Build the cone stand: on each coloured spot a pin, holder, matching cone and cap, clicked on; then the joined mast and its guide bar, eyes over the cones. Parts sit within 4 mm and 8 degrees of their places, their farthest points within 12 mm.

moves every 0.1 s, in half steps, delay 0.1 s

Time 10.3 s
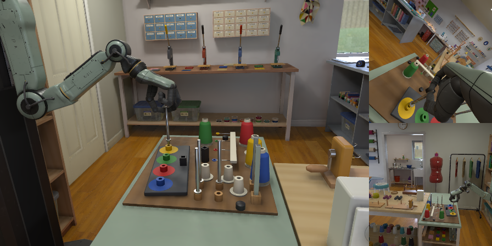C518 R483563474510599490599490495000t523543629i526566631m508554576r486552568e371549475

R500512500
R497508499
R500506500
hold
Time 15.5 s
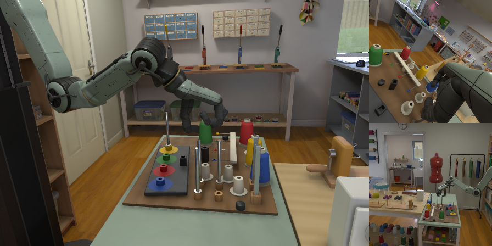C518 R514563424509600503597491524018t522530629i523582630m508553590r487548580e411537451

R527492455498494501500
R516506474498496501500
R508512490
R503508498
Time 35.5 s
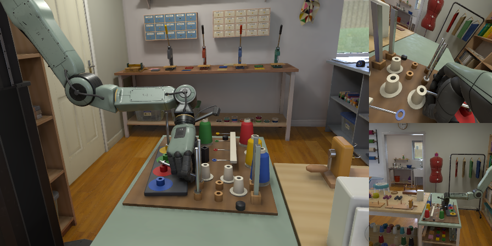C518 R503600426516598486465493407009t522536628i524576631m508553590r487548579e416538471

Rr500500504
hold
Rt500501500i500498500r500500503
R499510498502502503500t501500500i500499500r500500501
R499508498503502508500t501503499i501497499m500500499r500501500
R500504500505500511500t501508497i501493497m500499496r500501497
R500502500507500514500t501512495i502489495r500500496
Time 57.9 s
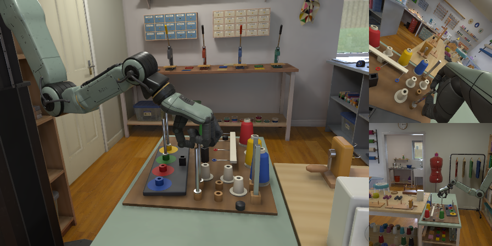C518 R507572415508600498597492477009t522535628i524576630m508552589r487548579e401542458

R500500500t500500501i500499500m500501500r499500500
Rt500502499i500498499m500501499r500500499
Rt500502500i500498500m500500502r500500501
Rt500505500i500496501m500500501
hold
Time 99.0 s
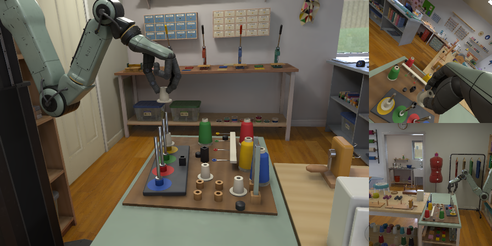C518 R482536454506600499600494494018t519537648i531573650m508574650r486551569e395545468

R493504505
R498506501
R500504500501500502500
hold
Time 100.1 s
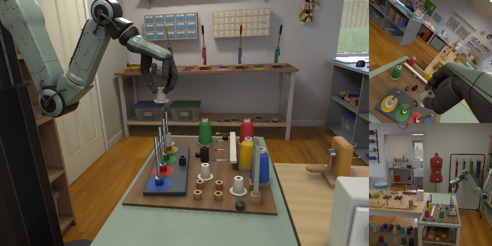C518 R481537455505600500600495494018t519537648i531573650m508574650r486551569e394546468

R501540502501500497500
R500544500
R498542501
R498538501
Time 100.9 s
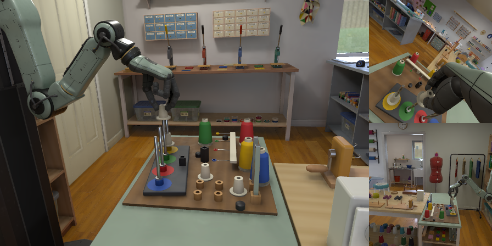C518 R481551456506600500600494494018t519537648i531573650m508574650r486551569e382548472

R500512500
R500508500
Rt499505499i500497499
hold
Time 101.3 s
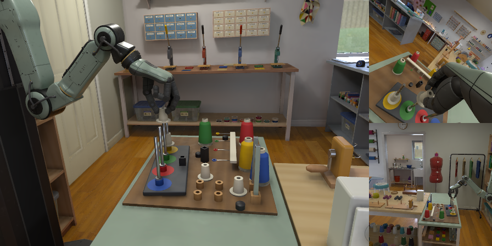C518 R481553456506600500600494494018t519537648i531573650m508574650r486551569e380548472

hold
R500516500
R500536500
R500556500
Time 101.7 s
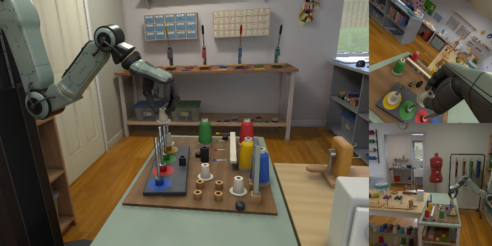C518 R481555456506600500600494494018t518537649i531573650m508574650r486551569e380548473

R499572498
R499582498
R500582500
R500568500
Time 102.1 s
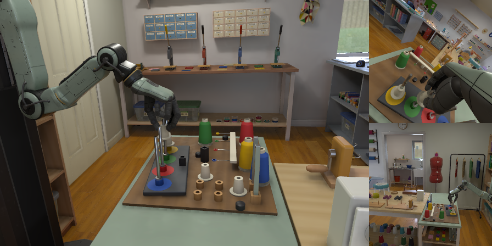C518 R481570455505600500600495494018t518537649i531573650m508574650r486551569e372549475

R500550500
R500530500
R500516500
hold
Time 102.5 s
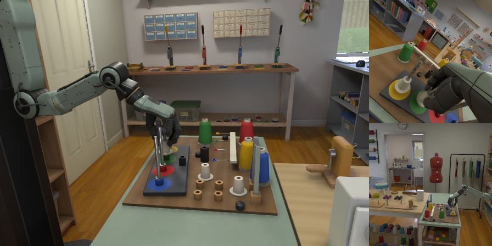C518 R481581455506600500600494494018t518536649i531573650m508574650r486551569e368549476

hold
Rt501506498
hold
Rt501505499i500499499
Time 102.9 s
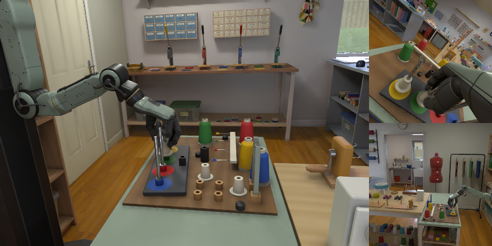C518 R481582455506600500600494494018t519536649i531573650m508574650r486551569e368549476

Rt500501500i500499500m500499500
Rt499500500i500501500m500501500
Rt499499500
Ri500501500m500501500
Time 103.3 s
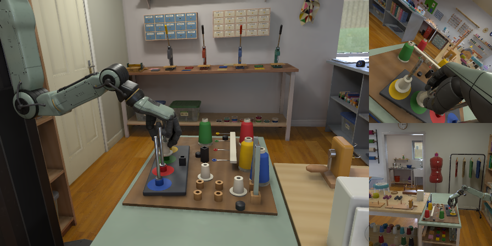C518 R481582455506600500600494494019t519536649i531573650m508574650r486551569e368549476

Rt500499500i500501500m500501500
Rt500497500i500503500m500503500
Rt500493500i500508500m500507500r500499503
Rt501494500i500508500m500507500r500499506
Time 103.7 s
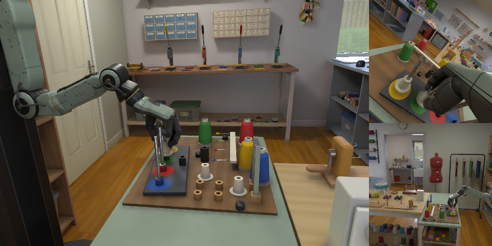C518 R481582455506600500600494494022t518534649i531575650m508576650r486551569e368549476

Rt501497500r500499507
Rr500499506
Rr500499504
R500498500r500499503
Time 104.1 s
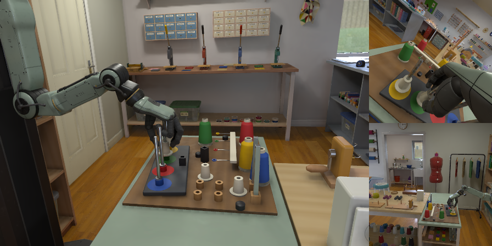C518 R481582455506600500600494494035t519529649i531583650m508583650r487549577e368549476

R500484500
R500464500
R500438500
R502416499
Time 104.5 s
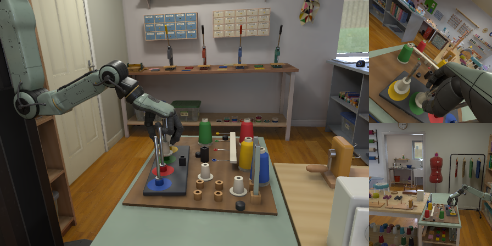C518 R481578455506600500600494494035t519529649i531583650m508583650r487548579e369549476

R502404499
R505400494
R521412481
R539438466
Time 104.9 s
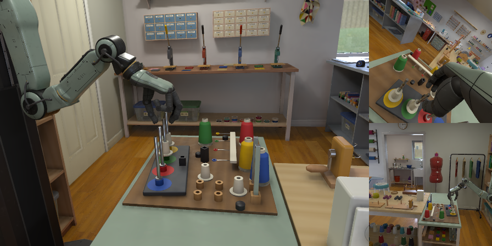C518 R481558455507600500600493494035t519529649i531583650m508583650r487548579e378548473

R555488453
R562536445
R560564446
R557572449
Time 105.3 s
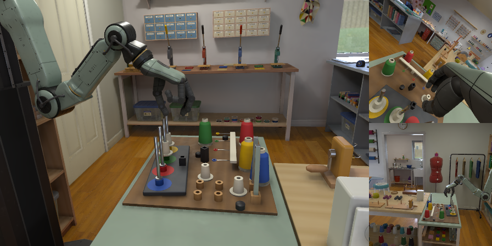C518 R492554446505600500600495494035t519529649i531583650m508583650r487548580e392546467

R555574450
R554574451
R550568456
R542558462497500499500
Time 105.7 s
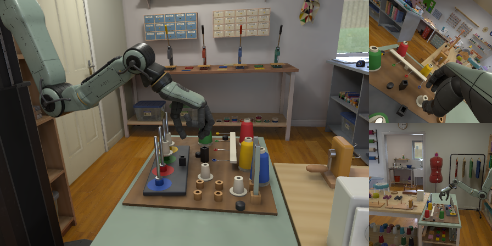C518 R505570435505600501600495494035t519529649i531583650m508583650r487548580e398544463

R526546475
R514536488
R505524497
R500512500
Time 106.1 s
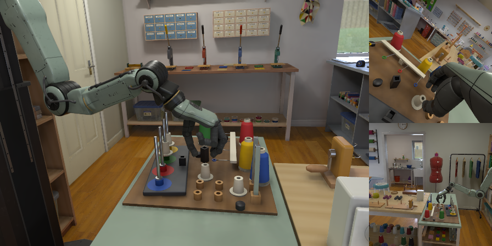C518 R512580429504600500600496495035t519529649i531583650m508583650r487548580e402543461

hold
R500502500
hold
hold
hold
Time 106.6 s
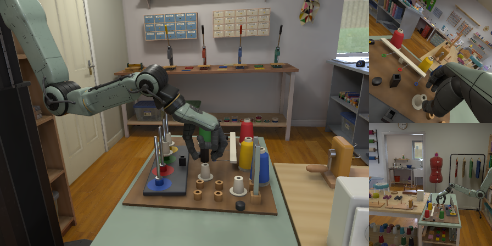C518 R512582429505600499600495495035t519529649i531583650m508583650r487548580e402543461

R500516500
R498530501
R498536501
R500534500
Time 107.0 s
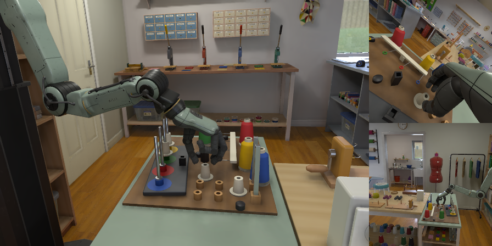C518 R512586429505600499600495495035t519529649i531583650m508583650r487548580e401543461

R500526500
R500514500
R500506500
hold
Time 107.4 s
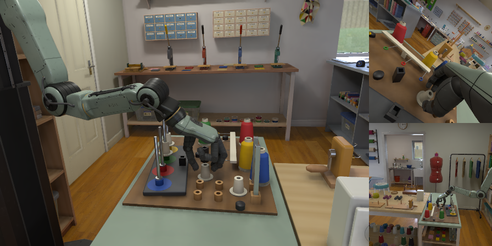C518 R512591429505600500600495495035t519529649i531583650m508583650r487548580e401543462

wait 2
Rt500503500i499496500m500496500
Rt500505500i499495500m500494500
Ri500495500
Rt500504500i500495500m500494500
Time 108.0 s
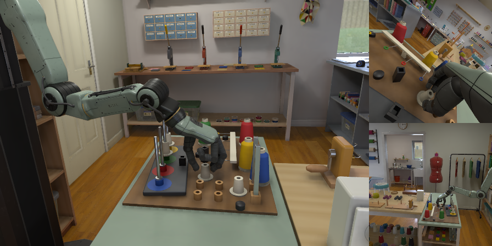C518 R512591429505600499600495495029t519531649i531580650m508580650r487548580e400543462

Rt500504500i500495500m500494500
Rt500504500i500495500m500494500
Rt500504500i500494500m500494500
Rt500499500i500494500m500499499
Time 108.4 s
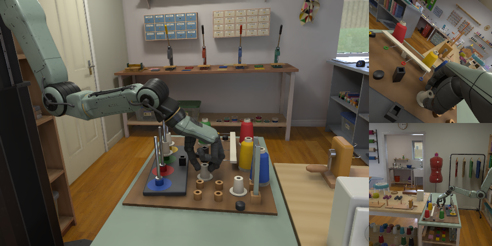C518 R512591429505600499600495495019t519536649i531574650m508573650r487548580e400543462

Ri500497500m500500499
Rt501506498i500499499m500497498r500500499
Rt501508498m500496499r500500497
Rt501507499r500500496
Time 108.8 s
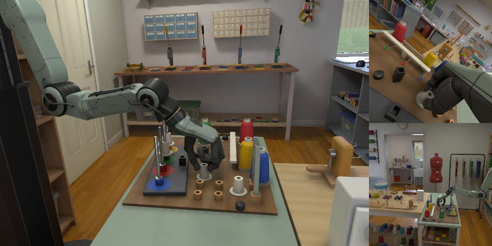C518 R512591429505600499600495495018t519534649i531571650m508572650r487548579e400543462

hold
Ri499498499r500501497
Rr500501497
hold
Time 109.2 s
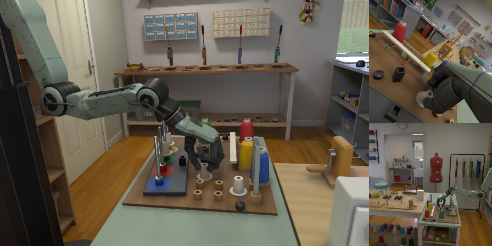C518 R512591429505600499600495495016t520536649i531572650m508572650r487549575e400543462

Rr500501498
R500490500
R500474500t500506499
R502448499r500500499
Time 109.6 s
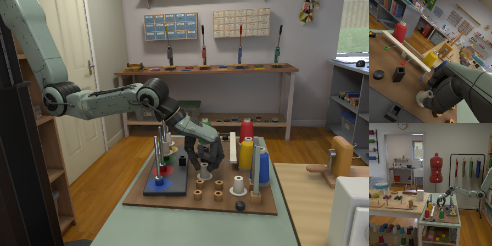C518 R512591429505600499600495495017t520536649i531572650m508571650r487550572e400543462

R500422500
R496404501t500507498m500496498r500500499
R487398502i500497499r500500499
R472398505m499495498r500501498
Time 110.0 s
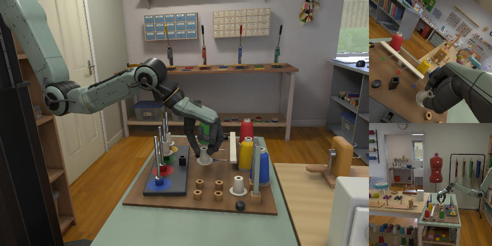C518 R512575429506600499600494495016t520536649i531572650m508571650r487550571e402542461

R454404510
R433422515
R415442517
R409458519
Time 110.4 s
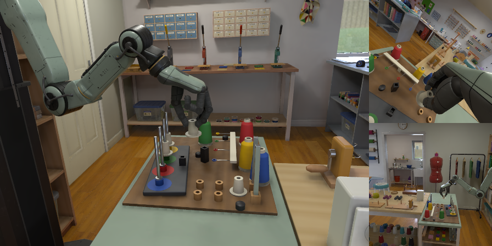C518 R502555431506600499600494494016t520536649i531572650m508571650r487551570e401543460

R412468520
R428482515501500502500
R451500510
R473510506
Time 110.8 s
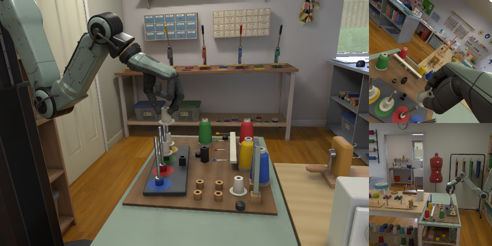C518 R483547434507600499600493494016t520536649i531571649m508571650r487551570e391546464

R488512503
hold
R500504500
hold
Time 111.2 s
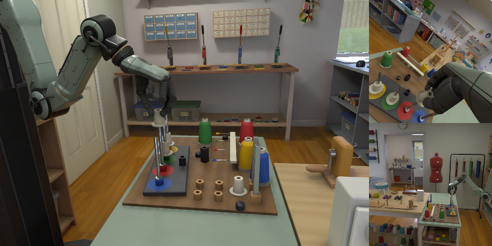C518 R480549435506600499600494494016t520536649i531572649m508571650r487551570e387547466

hold
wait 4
R500502500498500501500
R498506501497500502500
R498508501
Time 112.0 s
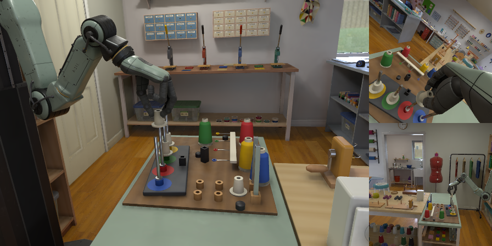C518 R480549435505600499600495494016t520536649i531572649m508571650r487551570e387547466

R498508501
R500510500t499507498i499498500
R500512500
R500512500
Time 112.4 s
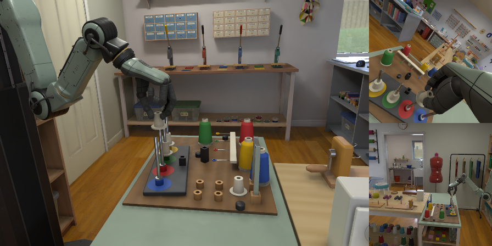C518 R479551435505600498600495494016t520536649i531572650m508571650r487551570e386547466

R500508500
hold
R500500500
hold
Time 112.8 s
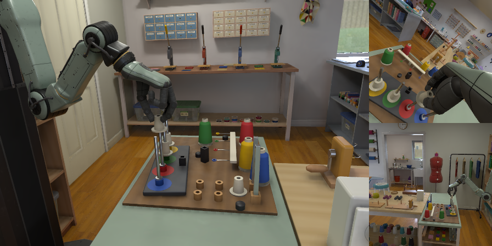C518 R479553435505600498600495494016t519536649i531572650m508571650r487551570e385547467

hold
R500516500
R500536500
R501558502
R499572503
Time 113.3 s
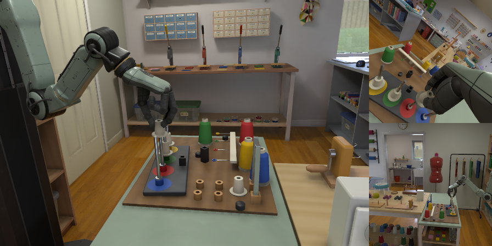C518 R480559435504600498600496494016t519536649i531572650m508571650r487551570e383548468

R501582502
R500582500
R498568501
R500548500
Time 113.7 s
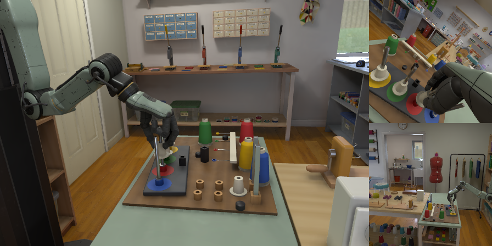C518 R480576435504600498600496494016t519536649i531572650m508571650r487551570e377549472

R500530500
R500516500
R500506500
hold
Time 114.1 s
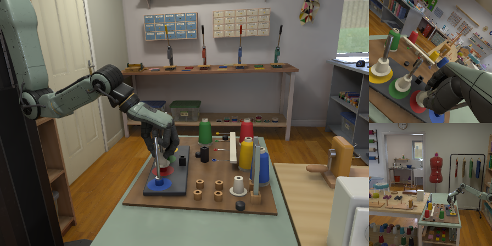C518 R480582435504600498600495494016t519536649i531572650m508571650r487551570e374549473

hold
Rt500503499i500499499m500498499
Rt500499500i500499500m500499500
Ri500501500m500501500
Rm500501500
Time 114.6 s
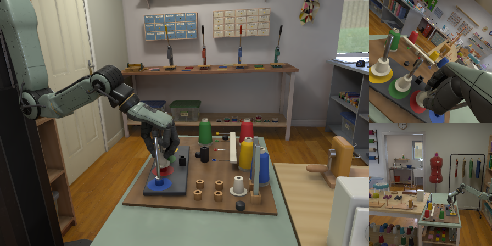C518 R480582435505600498600495494018t519535649i531572650m508571650r487551570e374549473

Rt500499500i500502500m500502500
Ri500502500
Rt500495500i500505500m500506500r500500501
Rt500493500i500510500m500510500r500498505
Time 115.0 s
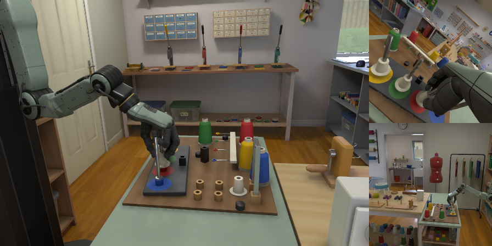C518 R480582435505600498600495494021t519534649i531574650m508573650r487551570e374549473

Rt500495500i500508500r500499506
Rt500498500r500499506
Rr500499505
Rr500499504
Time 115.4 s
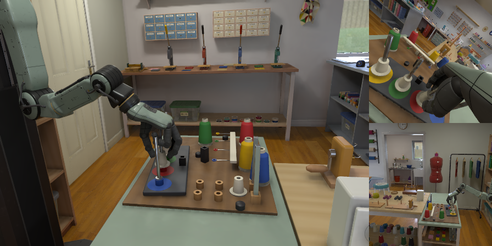C518 R480582435505600498600495494035t519528649i531583650m508583650r487550576e374549473

R500490500
R500476500
R500452500
R500428500
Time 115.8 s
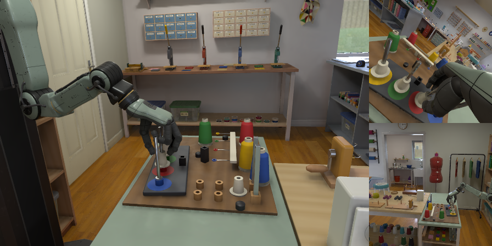C518 R480578435505600498600495494035t519528649i531583650m508583650r487549579e375549473

R500410500
R502402499500502500500
R513402494500508500500
R530412484500516500500
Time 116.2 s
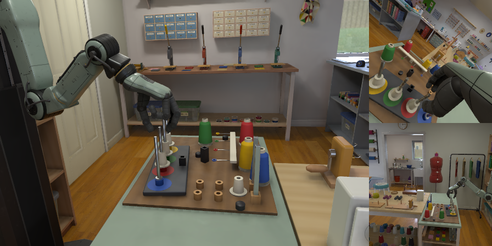C518 R480558435505600497600494493035t519528649i531583650m508583650r487549579e381548470

R545440477501524497500
R555480470499532496500
R561512468498536494500
R562530467497536492500
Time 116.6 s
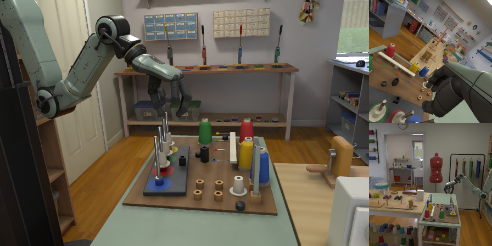C518 R491549430507600496596492473035t519528649i531583650m508583650r487549579e393546464

R561542468497534492500
R561548468497536492500
R562550467497536492500
R562548467495536493500
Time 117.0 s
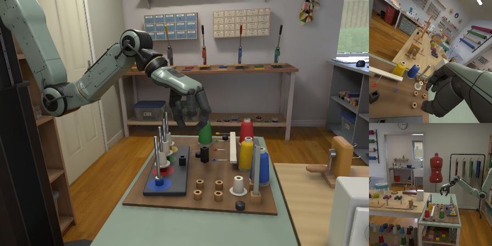C518 R504558423510599493585488448035t519529649i531583650m508583650r487549579e398544465

R561548468494536495500
R561548468494536495500
R562548470495534493500
R561548468494534495500
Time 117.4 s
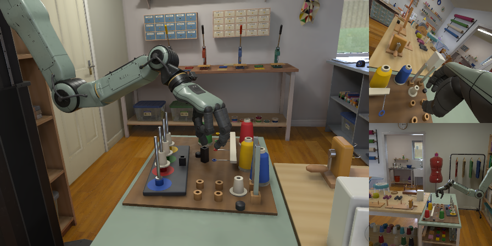C518 R518568416511599488567484428035t519529649i531583650m508583650r487549579e407541464

R557546470494532495500
R551542475494530495500
R540538480495524496500
R525534487496514498500
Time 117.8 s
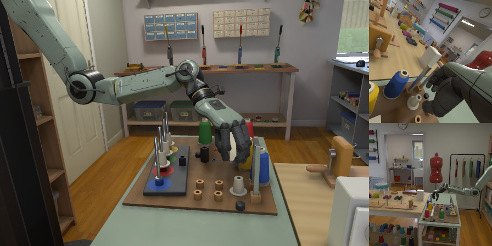C518 R530577410510598482548479415035t519529649i531583650m508583650r487549579e421535463

R513528494499506498500
R503516498499502498500
R499506498
R498504501
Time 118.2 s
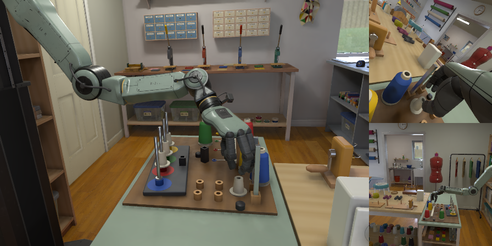C518 R533582408510597480544478413035t519529649i531583650m508583650r487549579e426531463

hold
hold
hold
R500514500
R500528500
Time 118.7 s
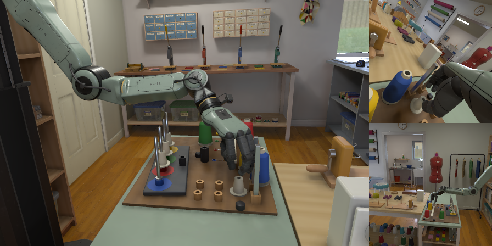C518 R533582408510597480544478413035t519529649i531583650m508583650r487549579e426532463

R500536500
R500536500
R500528500
R500514500
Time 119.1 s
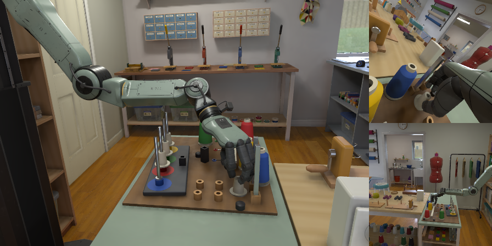C518 R533589408510597480544478413035t519529649i531583650m508583650r487549579e426531463

hold
hold
hold
Rt501504500i500496500m500496500
Rt501505500i500495500m500494500
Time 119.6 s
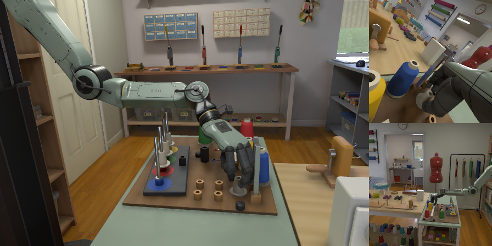C518 R533591408510597480544478413035t519529649i531583650m508583650r487549579e426531463

Rt500505500i500495500
Rt500504500i500495500m500494500
Rt500504500i500495500m500494500
Rt500504500i500495500m501494500
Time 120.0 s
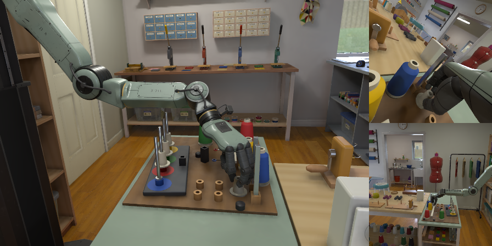C518 R533591408510597480544478413022t519534649i531576650m508576650r487549579e426531463

Rt500504500i500494500m501494500
Rt500501499i500499499m500498499
R500502500t500506498i499498499m499497498r500500499
Rt501508498i499498499r500500496
